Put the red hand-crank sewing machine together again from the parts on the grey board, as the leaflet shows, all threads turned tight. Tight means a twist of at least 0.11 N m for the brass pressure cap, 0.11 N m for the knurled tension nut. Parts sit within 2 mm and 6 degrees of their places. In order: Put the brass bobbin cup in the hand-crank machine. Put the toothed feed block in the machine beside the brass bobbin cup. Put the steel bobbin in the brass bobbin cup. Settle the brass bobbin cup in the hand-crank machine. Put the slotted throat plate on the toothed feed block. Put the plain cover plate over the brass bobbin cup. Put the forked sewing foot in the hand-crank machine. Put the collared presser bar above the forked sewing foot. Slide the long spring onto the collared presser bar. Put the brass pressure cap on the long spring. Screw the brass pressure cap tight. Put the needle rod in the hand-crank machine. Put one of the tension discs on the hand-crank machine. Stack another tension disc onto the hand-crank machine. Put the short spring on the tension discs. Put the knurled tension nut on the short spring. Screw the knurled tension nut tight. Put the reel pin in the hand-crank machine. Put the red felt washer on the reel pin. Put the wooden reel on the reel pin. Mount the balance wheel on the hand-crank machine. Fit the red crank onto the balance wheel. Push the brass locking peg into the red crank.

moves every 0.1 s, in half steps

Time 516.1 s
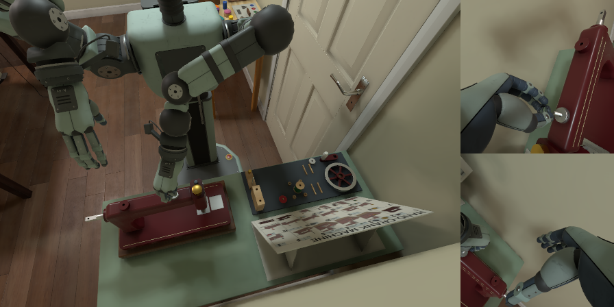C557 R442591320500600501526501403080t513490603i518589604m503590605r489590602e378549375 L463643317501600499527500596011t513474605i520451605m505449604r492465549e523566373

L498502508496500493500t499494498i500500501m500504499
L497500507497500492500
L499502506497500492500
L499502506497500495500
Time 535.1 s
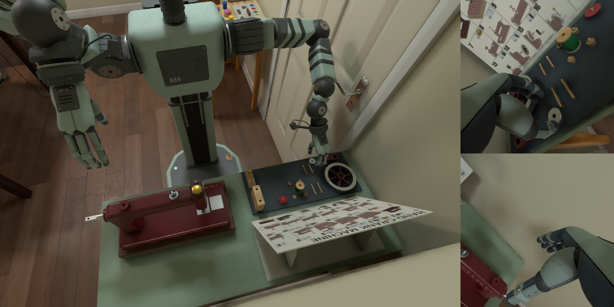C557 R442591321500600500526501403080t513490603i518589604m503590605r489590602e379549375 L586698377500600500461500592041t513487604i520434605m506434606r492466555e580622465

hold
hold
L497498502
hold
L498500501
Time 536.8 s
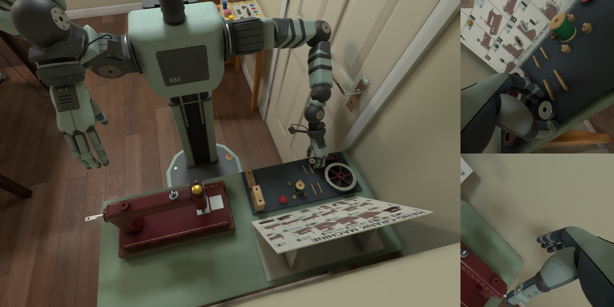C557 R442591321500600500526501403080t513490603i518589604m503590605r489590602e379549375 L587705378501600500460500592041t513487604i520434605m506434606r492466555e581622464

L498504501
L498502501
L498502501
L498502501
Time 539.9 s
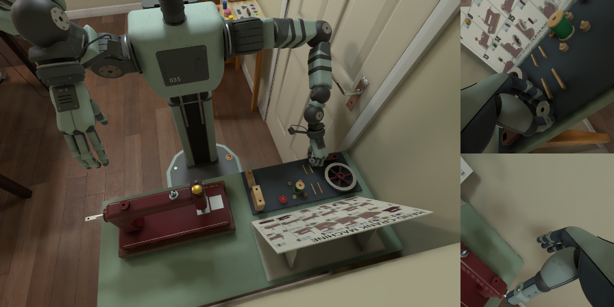C557 R442591321500600500526500403080t513490603i518589604m503590605r489590602e379549375 L586706378501600500460500592019t512478604i519447605m505446605r492466551e581622463

Li500505499r500500498
hold
L500496500
L497484499t502486496r500499499
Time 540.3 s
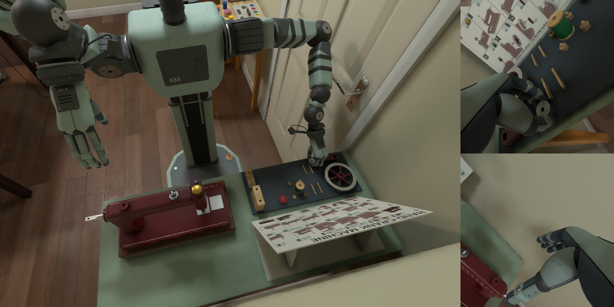C557 R442591321500600500526501403080t513490603i518589604m503590605r489590602e379549375 L587705378501600500460500592018t513478604i520447605m506446605r492466549e581622463

L491468497t501490497i499503499m499505498
L478456488t501490498r500499499
L462448479r500499499
L447444468
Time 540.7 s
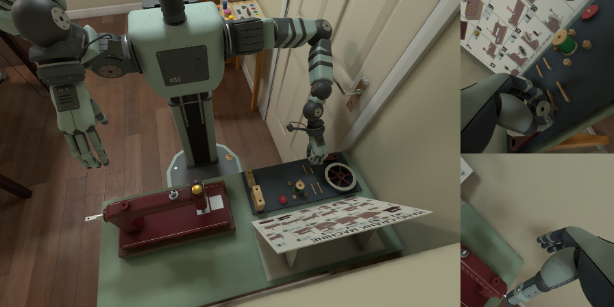C557 R442591321500600500526500403080t513490603i518589604m503590605r489590602e379549375 L582697375501600500460500592019t513477604i520446605m505446605r492465548e582621463

L436442461500502500500
L429442458500506500500
L425444456500510500500t501488497i499505499m500506498
L422444456500512500500t500490497i499504499m500505498
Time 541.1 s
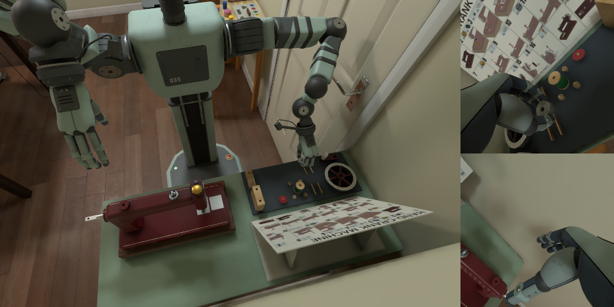C557 R443591321500600500526501403080t513490603i518589604m503590605r489590602e379549375 L567684366502600500464501593019t513477604i520446605m505446605r492464547e588610447

L421446457501514502500
L420448459501514502500t500489497i500505498m500506498
L420448459500516500500t500491498i500504499m500505499
L418448461498518501500m500505498
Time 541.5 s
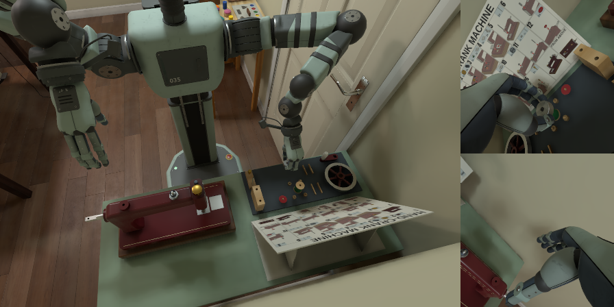C557 R442591321500600500526501403080t513490603i518589604m503590605r489590602e378549375 L550673356502600500475500597018t512477604i520447605m505446605r492464547e586591422

L418448461499518503500t501491498
L420448462501520502500
L418448463500520500500
L419448465500520500500
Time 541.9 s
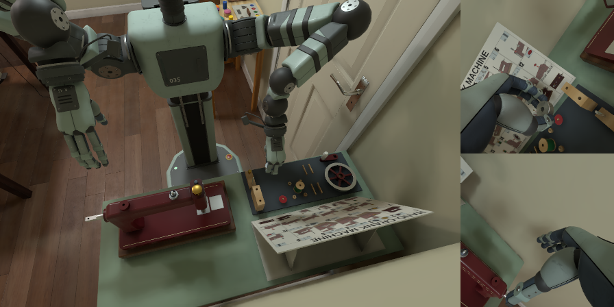C557 R442591321500600500526501403080t513490603i518589604m503590605r489590602e378549375 L532661347501600500489500599019t513477604i520447605m505446605r492464547e576577405

L419448465500520500500e449458452
L417448466498520501500e451464458
L416450467498520501500e446464462
L414450468500520500500e441466462
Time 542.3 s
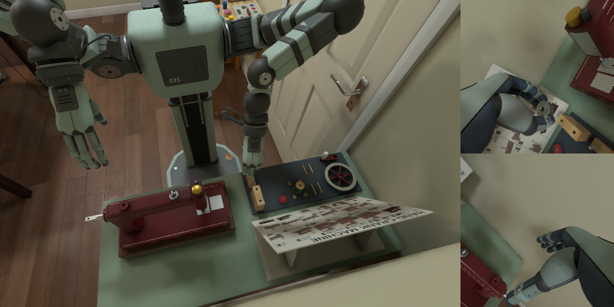C557 R442591321500600500526501403080t513490603i518589604m503590605r489590602e378549375 L514650339501600499504501600019t513477604i520447605m505446605r492464547e564567395

L413454467500518500500e442472464
L411458468498518501500e441478465
L410464469498516501500e438482464
L411470468500514500500
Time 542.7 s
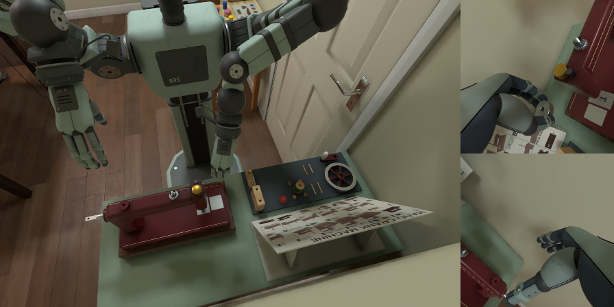C557 R442591321500600500526501403080t513490603i518589604m503590605r489590602e378549375 L494641331501600499518501598019t513477604i520447605m505446605r492464547e550562387

L408478467501514502500
L408490467499512503500
L414500468498510501500
L427510474
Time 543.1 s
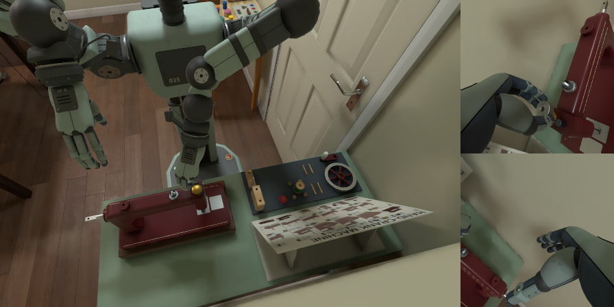C557 R442591320500600500526501403080t513490603i518589604m503590605r489590602e378549375 L474639323500600500527500596019t513477604i520447605m505446605r492464547e533561379

L441514479
L457516486
L473512492e473520482
L491506497
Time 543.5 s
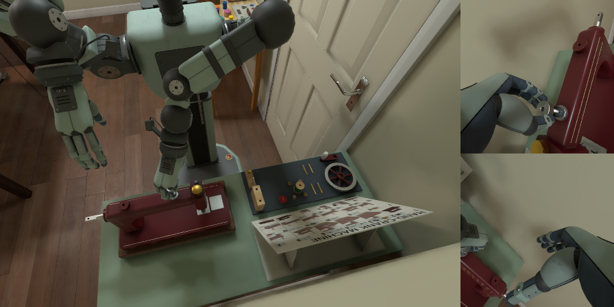C557 R442591320500600501526501403080t513490603i518589604m503590605r489590602e378549375 L463642319500600500527500596019t513477604i520447605m505446605r492464547e523564374

hold
hold
hold
L501500504
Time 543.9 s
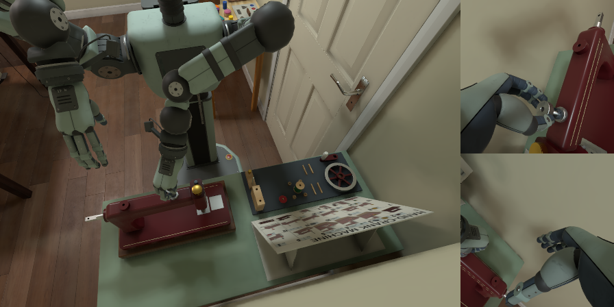C557 R442591321500600500526501403080t513490603i518589604m503590605r489590602e378549376 L463643319500600499527501596019t513477604i520447605m505446605r492464547e523565374

L502504503
L502508503
L502508503501500502500
L502506503
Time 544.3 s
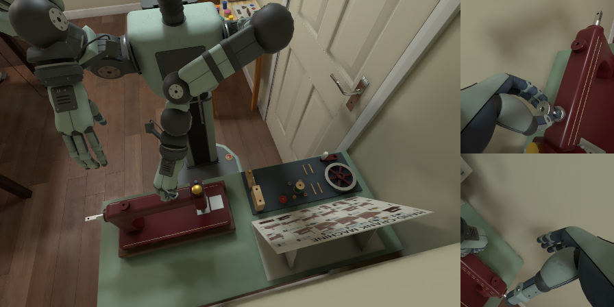C557 R442591320500600500526501403080t513490603i518589604m503590605r489590602e378549376 L463644319500600500527500596019t513477604i520447605m505446605r492464547e523566373

L504504502
L501504502
L501502502
L502502503
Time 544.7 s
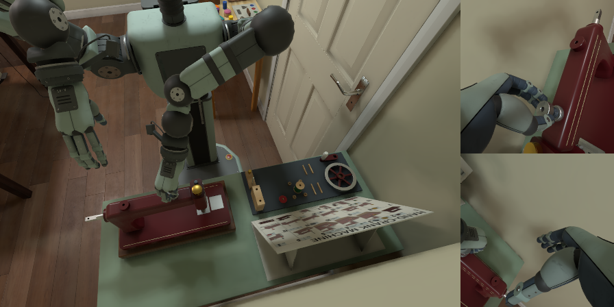C557 R442591321500600501526501403080t513490603i518589604m503590605r489590602e378549376 L463645319500600500527500596019t513477604i520447605m505446605r492464547e524566373

L502502503
hold
hold
L502500503502510499500
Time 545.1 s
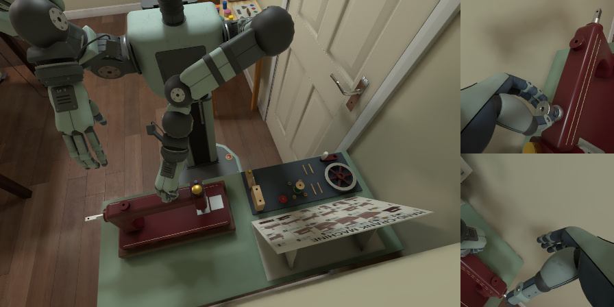C557 R442591321500600500526501403080t513490603i518589604m503590605r489590602e378549376 L463646319500600500527500596019t513477604i520447605m505446605r492464547e524566373

L502500503502532499500
L502500503500554500500
L502502503501576502500
L504500502501588502500t500489497i499505498
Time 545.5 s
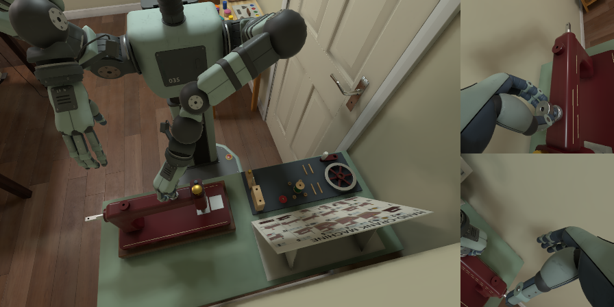C557 R442591321500600500526500403080t513490603i518589604m503590605r489590602e378549375 L463646319500600501562499578019t513478604i520447605m505446605r492464547e532569373

L504500502500594500500t500487496
L501502502500594500500t501486496i499506498m500506498
L501500502501596502500
L499500503501594502500
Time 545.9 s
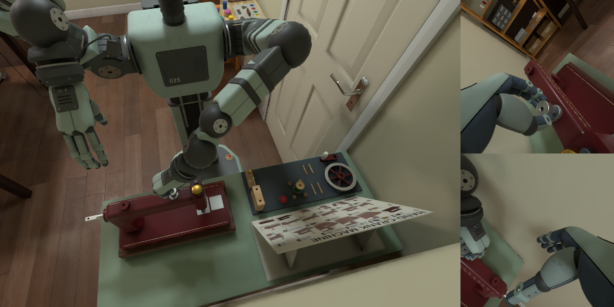C557 R442591321500600500526501403080t513490603i518589604m503590605r489590602e378549376 L464646319501600501598499518018t513477604i520447605m505446605r492464547e532573371

L501502502501594502500
L502502503500588500500
L502498503500572500500
L502498503500550500500
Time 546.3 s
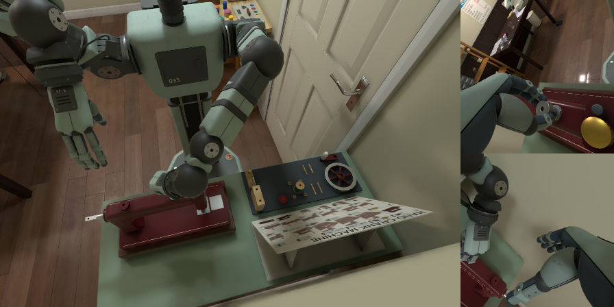C557 R442591320500600501526501403080t513490603i518589604m503590605r489590602e378549376 L464646318501600501589499455018t513476604i520447605m505445605r492464547e518579366

L502498503500526500500t499489497
Lt499492498i499504499m500505499
hold
hold
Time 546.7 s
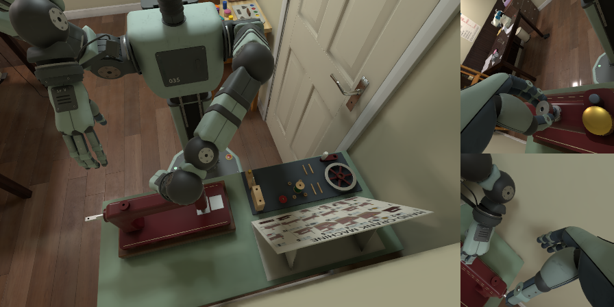C557 R442591321500600500526500403080t513490603i518589604m503590605r489590602e378549376 L464646319501600501583500445018t513477604i520446605m505445606r492464547e515580365

L502496503m500506498
L502494503
L502492503
L502490503t500490497i499505498
Lt500489497i499506498m500507497
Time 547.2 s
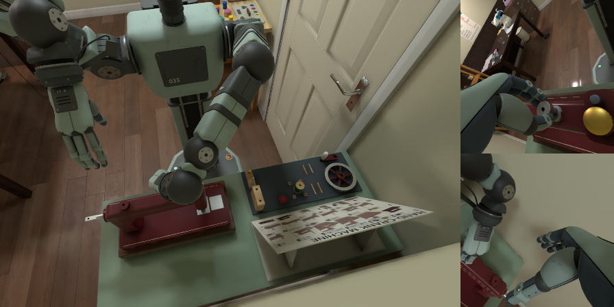C557 R442591320500600501526501403080t513490603i518589604m503590605r489590602e378549376 L464646319501600501583500445018t513477604i520446605m505445606r492464547e515580365

Lt500487497i499507498m500508497
hold
hold
L502498503
hold
hold
hold
L502498503
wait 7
L502498503t499491497i499505499m500507497
Lt500496499i500502499m500503499
Lt500501500i500499500m500499500
hold
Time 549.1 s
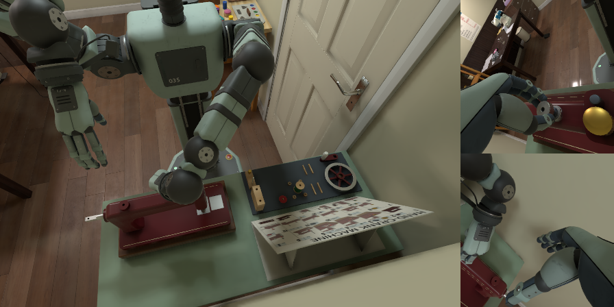C557 R442591320500600501526501403080t513490603i518589604m503590605r489590602e378549376 L464646319501600501583499445021t513478605i520445605m505443606r492464547e515580365

Lt500501500i500499500m500499500
Lt500501500i500499500m500499500
Lt500503500i500497500m500497500
Lt500506500i500494500m500493499r500501502
Lt500508500i500492500m500492499r500501504
Lt500506500r500501504
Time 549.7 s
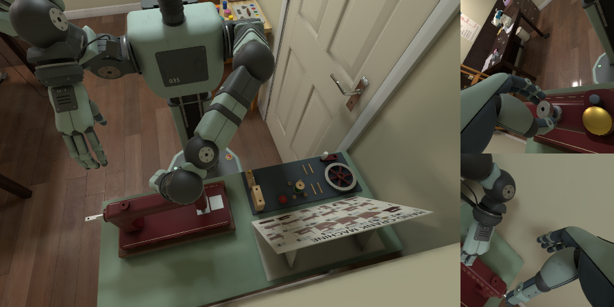C557 R442591320500600501526501403080t513490603i518589604m503590605r489590602e378549376 L464646318501600501583499445034t513484605i520438605m505436606r492465550e515580365

Lm500498500r500501505
Lr500501504
L501500504r500501504
L489502509r500500502
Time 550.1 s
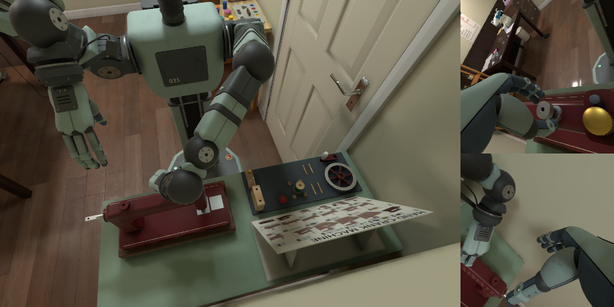C557 R442591320500600501526501403080t513490603i518589604m503590605r489590602e378549376 L463646319501600501583499445038t513486605i520436605m505435606r492467555e515580365

L478502514i499499500
L477500508
L478500500
L476500504t499495500
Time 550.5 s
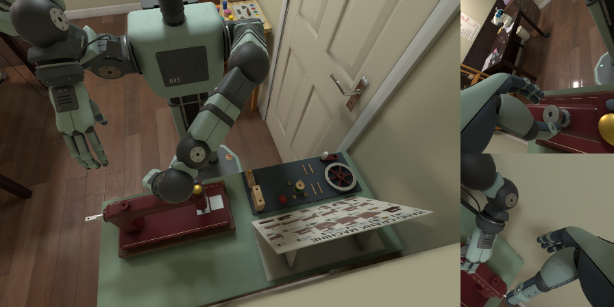C557 R442591320500600501526501403080t513490603i518589604m503590605r489590602e378549376 L459646319501600501584499445044t513492605i519435605m505435606r492466555e512581365

L474500512t499493500
L482500524t500490499
L494498535t503489499
L512498536t507488500
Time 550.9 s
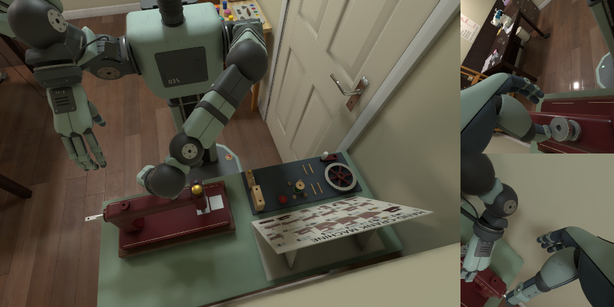C557 R441591320500600501526501403080t513490603i518589604m503590605r489590602e378549376 L455646323501600500583499444037t503485603i519435605m505435606r492466555e512579366

L527498530t511491500
L537500512t513498501
L536500488t509503501
L518502476t505506501
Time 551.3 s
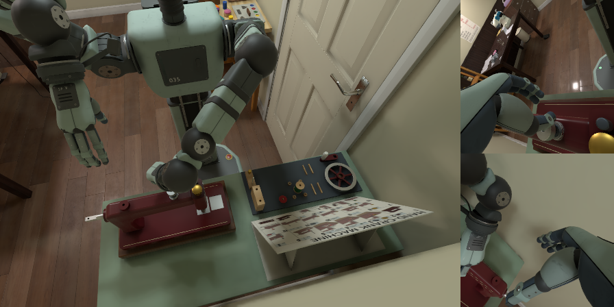C557 R442591321500600500526500403080t513490603i518589604m503590605r489590602e379549376 L461646324501600501583499445029t518477603i519435605m505435606r492466555e516577367

L499502474t502508501
L486500478t498509501
L478500488t495507501
L476500499t491503501
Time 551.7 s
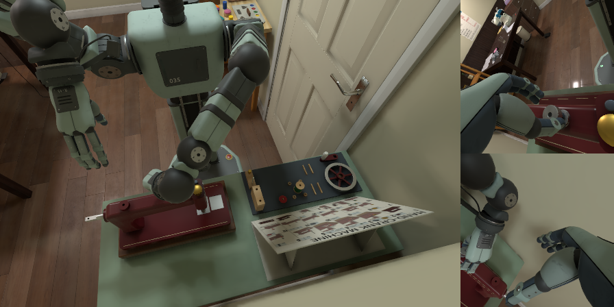C557 R442591320500600501526501403080t513490603i518589604m503590605r489590602e378549375 L459647319502600501584499445045t522493605i519435605m505435606r492466555e513581365

L473500511t490497500
L479500523t492492500
L490500535t493487500
L506498537t499483500
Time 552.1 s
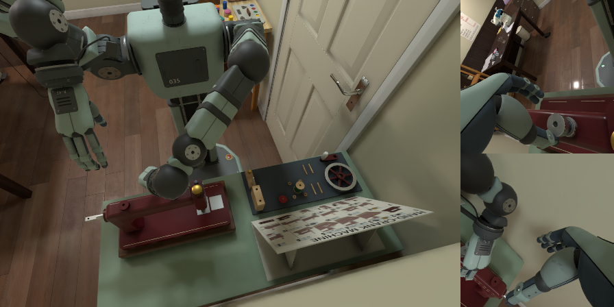C557 R442591320500600501526501403080t513490603i518589604m503590605r489590602e378549376 L457647322501600500584499445051t502499603i519435605m505435606r492466555e512579366

L518498534t506480500
L523498521t513478501
L526498507t518477501
L514498496t520476500
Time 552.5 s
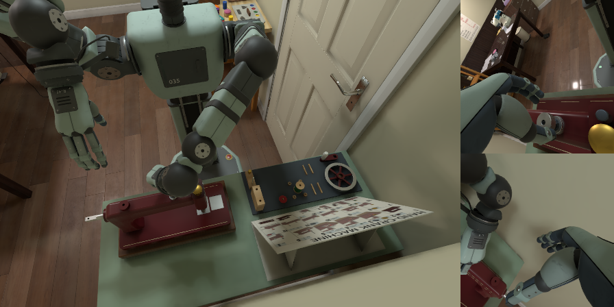C557 R442591320500600501526501403080t513490603i518589604m503590605r489590602e378549376 L462647322501600501584499445042t508490604i519435605m505435606r492466555e516577366

L497500488t516477498
L483500485t509482497
L474500491
L468500499t499487497
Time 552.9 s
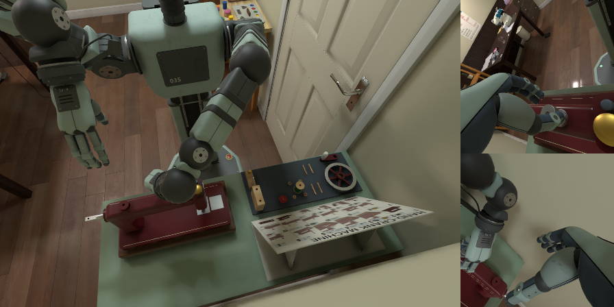C557 R443591321500600501526501403080t513490603i518589604m503590605r489590602e378549376 L460647319502600501584499446037t528485604i519435605m505435606r492466555e513581365

L466500511t493487498
L472500523t488485498
L479498533t485482498
L491498530t484481497
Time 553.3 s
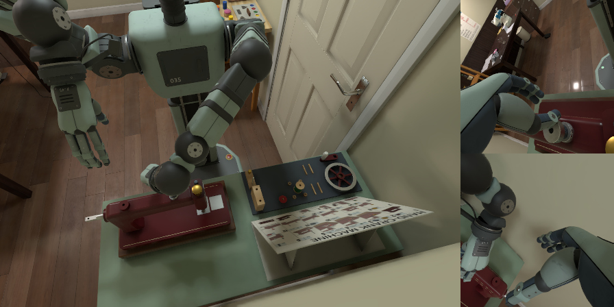C557 R442591321500600500526500403080t513490603i518589604m503590605r489590602e378549376 L457647324501600501584499445028t519476603i519435605m505435606r492466555e513579366

L512500518t487491498
L527500504t495508502
L531498489t499514503
L519498482t500515503
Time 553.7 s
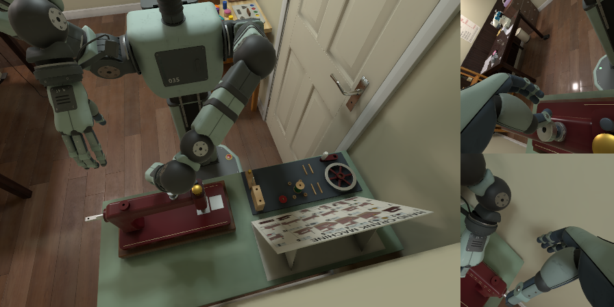C557 R442591321500600500526500403080t513490603i518589604m503590605r489590602e378549376 L460647324501600501583500445023t517471602i519435605m505435606r492466555e516577366

L505500475t498519503
L489502473t493519502
L479502480t490516500
L472502494t489508499
